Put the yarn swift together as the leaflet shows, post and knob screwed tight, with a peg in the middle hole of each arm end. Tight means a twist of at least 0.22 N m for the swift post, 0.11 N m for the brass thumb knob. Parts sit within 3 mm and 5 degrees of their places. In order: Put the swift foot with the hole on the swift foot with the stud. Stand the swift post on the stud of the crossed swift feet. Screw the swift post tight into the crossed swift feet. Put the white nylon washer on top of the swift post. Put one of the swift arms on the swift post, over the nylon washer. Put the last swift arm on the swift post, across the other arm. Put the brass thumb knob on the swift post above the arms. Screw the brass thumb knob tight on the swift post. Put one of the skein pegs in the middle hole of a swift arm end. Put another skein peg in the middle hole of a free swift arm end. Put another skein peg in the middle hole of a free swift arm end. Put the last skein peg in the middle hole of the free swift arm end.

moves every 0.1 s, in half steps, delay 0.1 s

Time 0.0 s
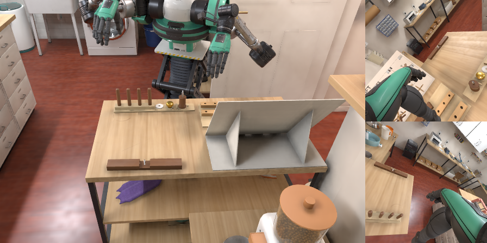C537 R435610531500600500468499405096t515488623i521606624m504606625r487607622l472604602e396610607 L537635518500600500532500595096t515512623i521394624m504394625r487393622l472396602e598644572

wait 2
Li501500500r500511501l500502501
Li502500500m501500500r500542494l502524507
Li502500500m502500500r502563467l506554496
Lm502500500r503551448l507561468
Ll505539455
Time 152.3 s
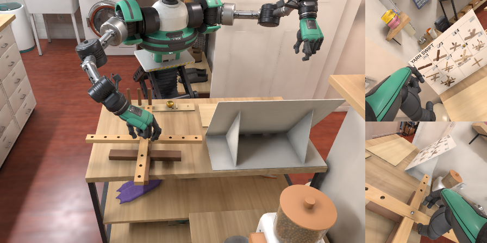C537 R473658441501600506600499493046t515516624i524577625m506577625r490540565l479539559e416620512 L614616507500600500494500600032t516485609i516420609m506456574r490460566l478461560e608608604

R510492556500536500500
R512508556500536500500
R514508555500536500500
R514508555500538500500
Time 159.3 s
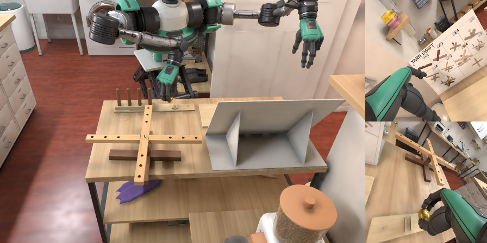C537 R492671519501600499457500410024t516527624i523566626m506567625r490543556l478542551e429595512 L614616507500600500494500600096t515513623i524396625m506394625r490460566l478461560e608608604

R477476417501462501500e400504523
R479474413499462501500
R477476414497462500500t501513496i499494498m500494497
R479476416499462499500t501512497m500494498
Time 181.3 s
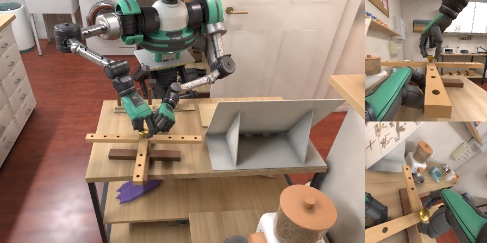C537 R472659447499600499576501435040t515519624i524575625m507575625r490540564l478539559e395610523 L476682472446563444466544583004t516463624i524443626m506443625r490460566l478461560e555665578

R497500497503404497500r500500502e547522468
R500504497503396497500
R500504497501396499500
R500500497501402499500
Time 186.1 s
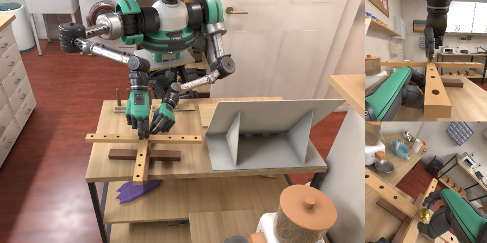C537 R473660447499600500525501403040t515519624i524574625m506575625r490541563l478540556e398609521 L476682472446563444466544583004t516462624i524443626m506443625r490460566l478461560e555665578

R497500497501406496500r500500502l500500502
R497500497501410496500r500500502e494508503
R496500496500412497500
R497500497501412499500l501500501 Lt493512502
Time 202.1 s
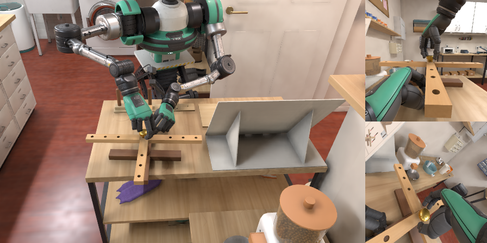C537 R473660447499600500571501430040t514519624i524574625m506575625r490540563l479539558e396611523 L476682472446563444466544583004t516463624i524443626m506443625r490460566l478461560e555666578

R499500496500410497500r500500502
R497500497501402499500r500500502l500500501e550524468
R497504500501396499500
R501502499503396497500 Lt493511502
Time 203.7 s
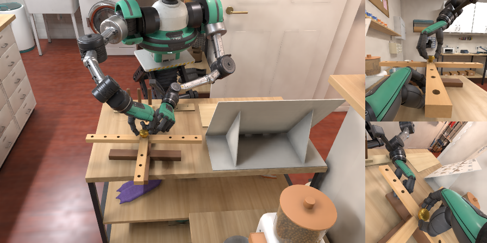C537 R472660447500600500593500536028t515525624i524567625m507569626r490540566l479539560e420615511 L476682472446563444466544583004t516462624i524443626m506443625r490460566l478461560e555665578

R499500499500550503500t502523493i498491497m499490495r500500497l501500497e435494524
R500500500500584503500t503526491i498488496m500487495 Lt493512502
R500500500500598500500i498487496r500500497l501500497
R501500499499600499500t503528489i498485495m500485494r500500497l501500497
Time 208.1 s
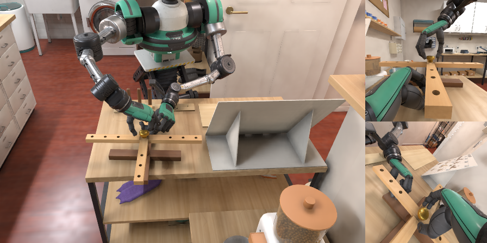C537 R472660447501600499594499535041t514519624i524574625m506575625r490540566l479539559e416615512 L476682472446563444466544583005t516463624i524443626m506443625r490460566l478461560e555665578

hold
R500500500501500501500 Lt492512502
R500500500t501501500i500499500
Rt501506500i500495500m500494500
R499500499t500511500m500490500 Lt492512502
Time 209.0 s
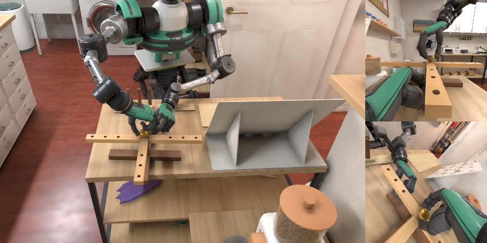C537 R472660447500600500593500537027t515525625i524568626m506568626r490540566l479539559e419615511 L476682472446563444466544583005t516463624i524443626m506443625r490460566l478461560e555665578

R500500500500552500500t503530489i498487496m499485494r500500497l500500497e433494524
R500500500500556500500t504534487i498485495m499483493
R500500500500556500500t504532487m499482492r500500497l500500497
R501500499500554500500t503527490i499488496m500485494r500500497
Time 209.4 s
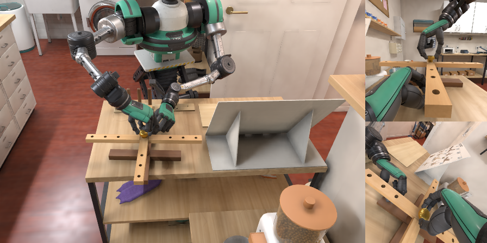C537 R472660447500600500600500504023t515528624i523566625m506567625r490540563l479540557e408614515 L476682472446563444466544583004t516462624i524443626m506443625r490460566l478461560e555665578

R501500499500538500500t502521493i499490497m500487495l501501498
R501500499499516499500t501517495i499493498m500489496r500500497l501501498
Rt501515496i499494499m500490497l500501498
R500500500500500500500t501514496i499495499m500491497r499500497l500500498
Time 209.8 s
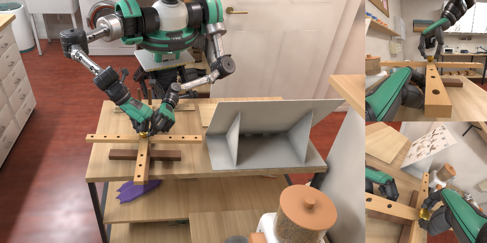C537 R472660447500600500597500476024t515528624i524566625m506567625r491540560l479540554e401614519 L476682472446563444466544583004t516462624i524443626m506443625r490460566l478461560e555665578

Rt501514496l500500498
R499500499500502500500t501513497m500492497r500501498l500501498 Lt492512502
R500500497501528501500
R501500499501564501500m500491497
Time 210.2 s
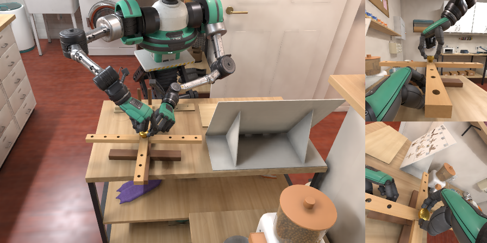C537 R472660447500600500595500468024t515527624i524566625m506567626r490541557l479541551e400614520 L476682472446563444466544583004t516463624i524443626m506443625r490460566l478461560e555665578

R500500500500558500500t501515496r499501499
R500500500499526499500t501517495i499494498m499490496e487492510
Rt502518495i499493498m499489496r499502499
hold
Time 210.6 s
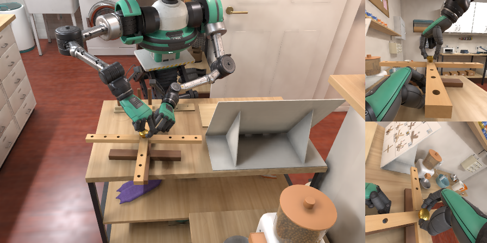C537 R473660447500600500583500445024t515527624i524566625m506567626r490542556l478542551e396612522 L476682472446563444466544583005t516463625i524443626m506443625r490460566l478461560e555664578

Rt502519494
Lt493512501
R500500497500512500500
R500500497501546501500
R501500499500566503500t501514497i499495499m500491497
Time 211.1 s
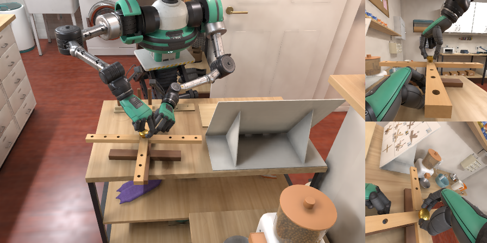C537 R473660447500600500581500442024t515528624i524566625m506567626r490543556l478542551e396612523 L476682472446563444466544583004t516463624i524443626m506443625r490460566l478461560e555664578

R501500499499546501500t501514496
R500500497499516499500t501517495i499493498m500489496
hold
hold
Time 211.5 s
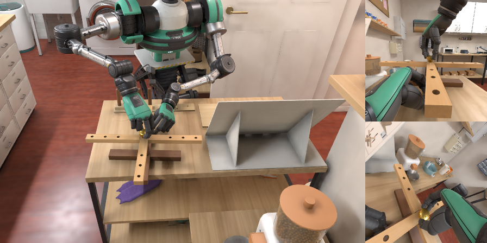C537 R473660447500600500559500419024t515527624i524566625m506567626r490543556l478542551e395611523 L476682472446563444466544583005t516463624i524443626m506443625r490460566l478461560e555664578

R500500500501538501500t501519494
R501500499501572501500e517484488
R501500499499554501500t502517495i499494498
Rt503519494i499493498m499488495
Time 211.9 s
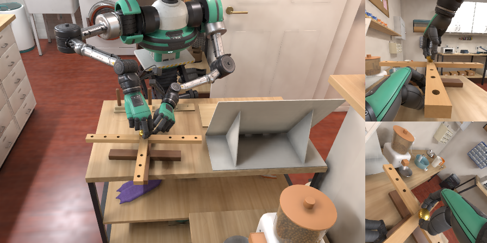C537 R473660447500600500536500407024t514528624i524565625m506568626r490543556l478542551e396610522 L476682472446563444466544583005t516463624i524443626m506443625r490460566l478461560e555664578

R499500499500504500500t504520494
Rt505520494m499487495
hold
R499500499500506500500t505521493
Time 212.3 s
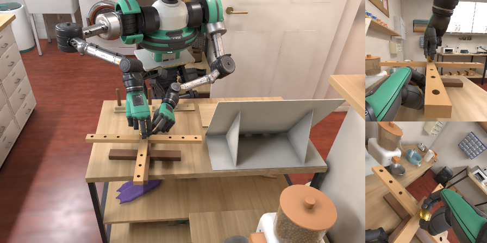C537 R473660447500600500528500404024t513528624i524565625m506568625r490543556l478542551e397609522 L476682472446563444466544583005t516463624i524443626m506443625r490460566l478461560e555664578

R500500497501538501500
R500500497501568501500
R501500499499552501500 Lt493511502
R501500499499520501500
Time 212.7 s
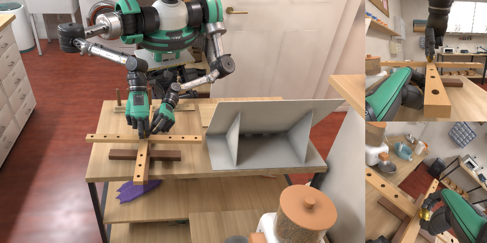C537 R473660447500600500502500400023t512528624i524565625m506567625r490543556l478542551e401609520 L476682472446563444466544583005t516463624i524443626m506443625r490460566l478461560e555664578

R500500497500504500500t509520494i498493498
hold
Rt507515496i498495499m500491497
R501500499500498500500t502505499i500498500m500497499
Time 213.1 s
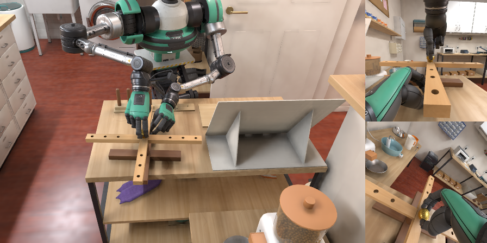C537 R473660447500600500494500400023t512528624i524565625m506567625r490543556l478542551e402609519 L476682472446563444466544583004t516462624i524443626m506443625r490460566l478461560e555664578

R500500500500486500500t499500500i500501500m500501500
R500500500503452500500t499499500i500501500m500502500
R500500500503418500500t499499500i500502500m500502500
R497500500501406499500t500498500i500502500m500502500e469504520
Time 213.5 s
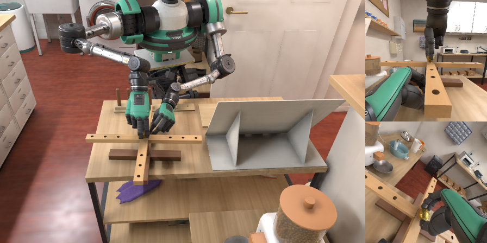C537 R473660447499600501519501402027t511526624i524567625m506570626r490543556l478542551e398610521 L476682472446563444466544583004t516463624i524443626m506443625r490460566l478461560e555664578

R496502499500408497500t500495500i500506500m500505500r500499501l500499501
R499500499500410497500t502493500i500506500m500505500r500499502
R497502500500410497500t503495500r500498506l501498505
R499500499500408497500i499503500r500499504l501499504
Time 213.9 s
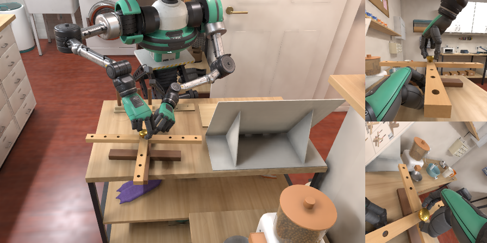C537 R473660447499600500571501430036t512521624i524572625m506574626r490542557l478541552e396611523 L476682472446563444466544583004t516463624i524443626m506443625r490460566l478461560e555664578

R497502497501402499500l501498504
R499502499503398497500t501500500r501498503l501499503
R501502499503396497500e598504453
R500500500501416499500r500499503l500500502
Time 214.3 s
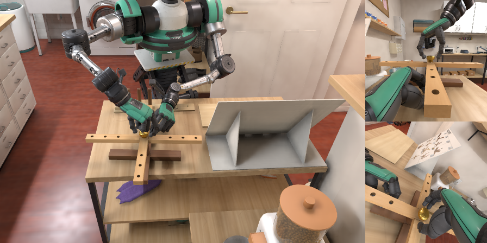C537 R472660447499600500600501495041t514519624i523575625m506575626r490540562l479539557e406614516 L476682472446563444466544583004t516463624i524443626m506443625r490460566l478461560e555664578

R500498500501458499500
R500500500500488500500l500500501
Rr500501501 Lt492511502
Rr500501501 Lt492511502
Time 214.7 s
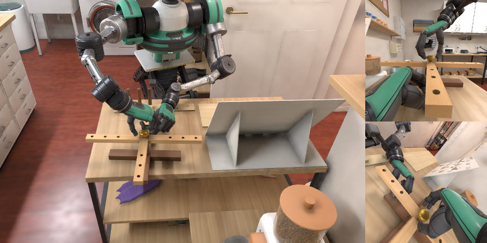C537 R472660447501600500594499533041t515519624i523575625m506575626r490539565l479539559e418614511 L476682472446563444466544583004t516463624i524443626m506443625r490460566l478461560e555665578

Rt500505500i500496500m500494499r500501501
R499500496t500510500i500490500m500489499
R497500497501502501500t500511500i500489500m501489500
R499502499501506501500t501508498i500496499m500497499l500501500
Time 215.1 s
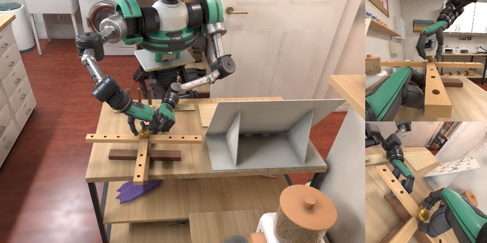C537 R472660447500600500594500533032t515523624i523571625m506570625r490540566l479539559e418614511 L476682472446563444466544583004t516462624i524443626m506443625r490460566l478461560e555665578

R499502499500516500500t502519494i499493497m500492496r500500497l500501498 Lt492512502
R499502499500530500500t504532487i498487495m499486493l501500497
R500500500500542500500t505535485i498484495m499483492r500500497l501500497
R500500500500546500500t506536484i498482494m499480491r500500497l501501498
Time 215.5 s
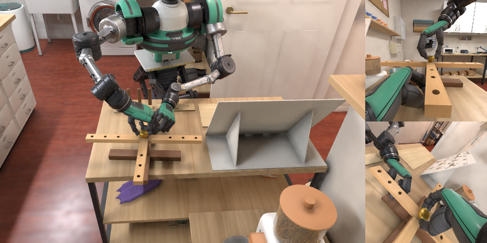C537 R472660447499600500599500517024t513528623i524566624m506568625r490540563l479539557e411614514 L476682472446563444466544583004t516462625i524443626m506443625r490460566l478461560e555665578

R500500497500546500500t508536484m499479491r500500497l500500498
R501500499500546500500t510536484i497484495r500500497l500500498
R501500499499538499500t512535485r500500497l500500498e466490518
R500500497499520499500t513533486i496486496m499480492l500501498
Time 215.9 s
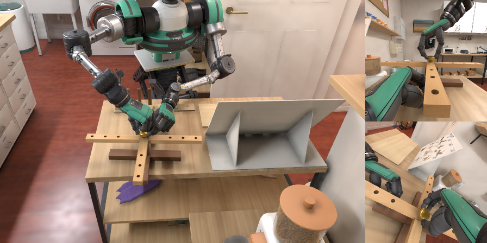C537 R472660447500600500599500483021t508529623i525564624m506568625r490540560l479539554e402613518 L476682472446563444466544583004t516462625i524443626m506443625r490460566l478461560e555665578

Rt514532487i496487496m500481493r500501498l500501498 Lt493513501
Rt515530488i497489496m500482493
Rt515528489i497489496m500484493r500501498l500501499
R500500497t508516496i498494498m499491497r500500499
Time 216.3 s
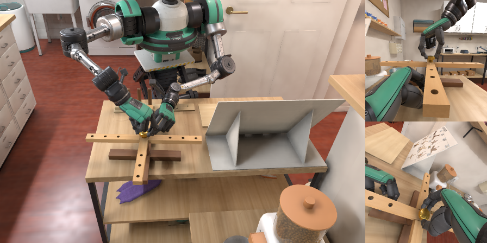C537 R472660447500600500598500479022t509529623i525564625m506567625r490541558l479540552e402613519 L476682472446563444466544583004t516463624i524443626m506443625r490460566l478461560e555665578

Rt500502500i500499500m499499500r500500501l500500501
Rt499499500i500501500m500501500l500499501
Rt499499500i500501500m500502500
Rt500499500i500501500m500502500
Rt500498500i500502500m500503500
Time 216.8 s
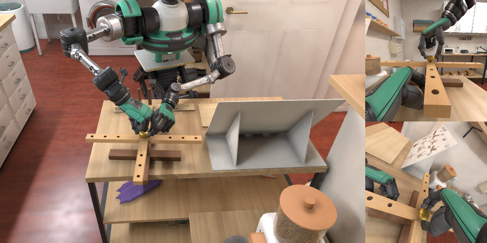C537 R472660447500600500598500478027t508526624i525567625m506570625r490541558l478540553e402613519 L476682472446563444466544583005t516463624i524443626m506443625r490460566l478461560e555665578

Rt502491500i499508500m500507500r500500502l501500502
Rt504491500i499511500m500507500r500498503l500500503
Rt505493500i499507500m500504500r500499506l500499503
Rt504498500l500500502
R500490500l500500502 L503508500
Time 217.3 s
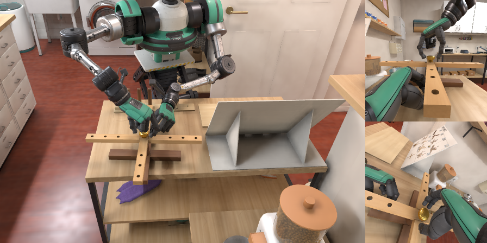C537 R472660447500600500598500478044t513517624i524577625m506577625r491539563l478540556e402613519 L476682472446563444466544583005t516463624i524443626m506443625r490460566l478461560e555665578

R500466500t502500501r500500502 L503498503t492512502
R500450497r500500502l500500502 L510488510
R501450499l501499503 L522476521
R501462501501500501500l501499502 L530466529t496506501
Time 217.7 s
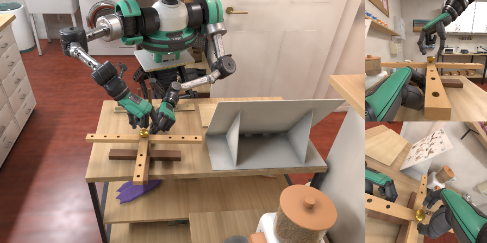C537 R472653447500600500598500478044t515517625i524577625m506577625r490540566l478540558e402611519 L478680473446563445466544583012t511470626i524443626m506443625r490460566l478461560e558665579

R501480501 L533458535t502497500
L527454529t505491499e541484509
L513452515t505490498e527478495
L501444504t504493499e512476484
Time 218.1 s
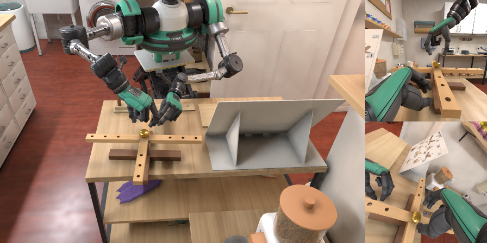C537 R472649447500600500598500478044t515517625i524577625m506577625r490540566l479539559e403610518 L484672479446563444466544583012t511470626i524443626m506443625r490460566l478461560e566663581

L499432499e508472477
L500428497t501499500e505470477
L500442500e504476482
L501464501e503484489
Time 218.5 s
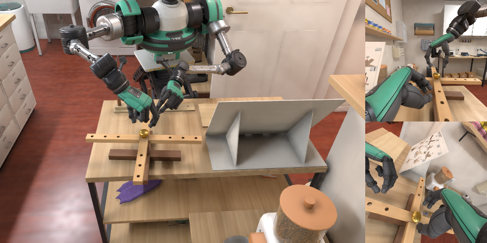C537 R472649447500600500598500478044t515517625i524577625m506577625r490540566l479539559e403610518 L484658479446563445466544583005t515463625i524443626m506443625r490460566l478461560e568658577

hold
R500498500 L500496500
L500500500
hold
hold
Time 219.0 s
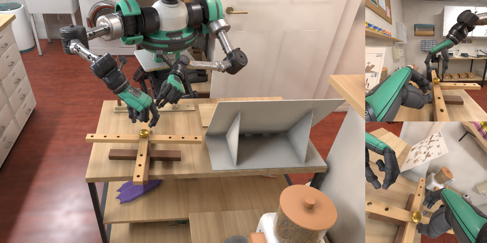C537 R472649447500600500598500478044t515517625i524577625m506577625r490540566l479539559e403610518 L484654480446563445466544583005t515463625i524443626m506443625r490460566l478461560e568656575

hold
R500498503
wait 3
B500500498
B500501493
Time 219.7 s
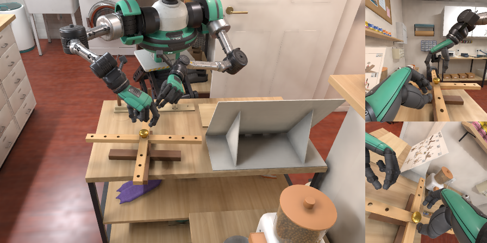C537 R472649447500600500598500478044t515517625i524577625m506577625r490540566l479539559e402610519 L484654480446563445466544583005t515463625i524443626m506443625r490460566l478461560e568656575

B499502485
B499503475
B499503466
B498504458
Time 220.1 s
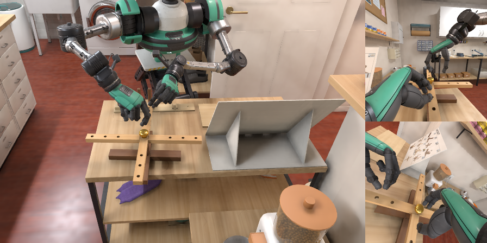C537 R463649449500600500596500473044t515517625i524577625m506577625r490540566l479539559e399610523 L477654481443563448471544585005t515463625i524443626m506443625r490460566l478461560e567656572

B497505451
B498506444
B498507438
B497508432
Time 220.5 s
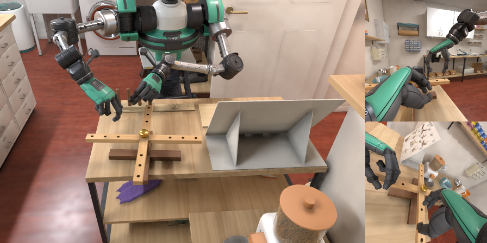C537 R435649457500600500590500456044t515517625i524577625m506577625r490540566l479539559e384610543 L454654486434563459487544589005t515463625i524443626m506443625r490460566l478461560e559656559

B497508427
B497508424
B497508421
B497509419
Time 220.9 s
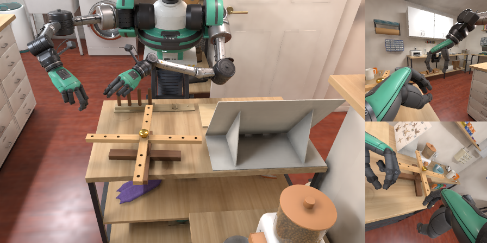C537 R407649473500600500579500439044t515517625i524577625m506577625r490540566l479539559e375610563 L431654497428563473505544590005t515463625i524443626m506443625r490460566l478461560e550656549

B497509418
B496509419
B496509421
B497508423
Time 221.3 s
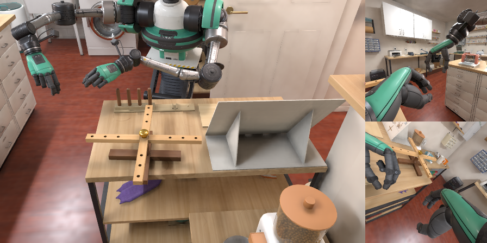C537 R374649503500600500559500419044t515517625i524577625m506577625r490540566l479539559e368610602 L404654519423563494529544585005t515463625i524443626m506443625r490460566l478461560e531656536

B498508426
B497508430
B497507435
B498506441
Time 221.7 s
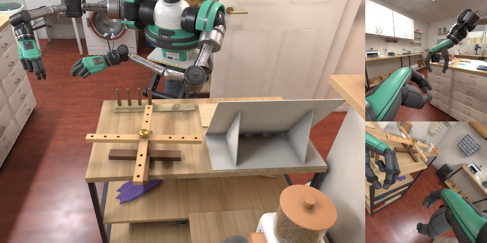C537 R354649531500600500540500409044t515517625i524577625m506577625r490540566l479539559e370610630 L387654541423563510547544577005t515463625i524443626m506443625r490460566l478461560e515656530

B498505448
B498505456
B498504464
B499503472
